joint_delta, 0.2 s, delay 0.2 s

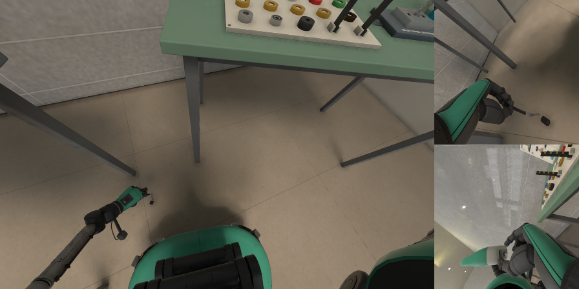R joints 10 15 63 130 157 -86 63, 304 -329 920, -34 75 57, 92 38 4, 17, tips 15 24 124, 15 70 126, 7 43 74, -10 40 66, -22 39 59. L joints 24 27 -25 51 -54 29 46, 426 258 155, 22 -4 -98, -60 78 -16, 0, tips 16 -41 124, 24 -53 125, 6 -55 125, -10 -43 56, -22 -42 51. Torso joints 5. Base. Head -12 34. Camera 297 -18 962, 41 -17 -90, -17 -98 10

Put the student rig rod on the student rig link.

Rt500500500i500500500m500500500r500500499l500500500 L538521426511474481615500t499494498i499503499m500504498r500500500l500500500
